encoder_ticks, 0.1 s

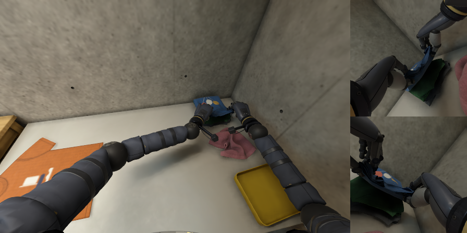R joints 13 34 -17 87 18 -13 18, 662 -308 93, 67 10 -74, 73 10 67, 2, tips 16 33 125, 22 51 126, 6 50 126, -13 47 121, -28 88 110. L joints 50 0 -80 66 -33 -35 82, 639 -181 93, 61 -28 -74, -60 44 -66, 3, tips 17 -35 125, 21 -54 127, 9 -52 126, -13 -47 121, -28 -49 109. Torso joints 717. Base. Head 0 49. Camera 128 0 646, 66 0 -75, 0 -100 0
2200,2439,1859,3043,2258,1903,2256,2,16,33,125,22,51,126,6,50,126,-13,47,121,-28,88,110,2613,2044,1138,2796,1673,1647,2983,3,17,-35,125,21,-54,127,9,-52,126,-13,-47,121,-28,-49,109,717,0,0,2048,2048,2602

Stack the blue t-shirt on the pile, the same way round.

2177,2425,1866,3020,2245,1952,2248,0,20,73,105,18,27,114,5,38,120,-13,47,121,-28,89,110,2582,2036,1143,2773,1598,1660,3034,0,21,-76,104,19,-29,115,5,-39,120,-13,-48,121,-28,-49,109,717,0,0,2048,2048,2602
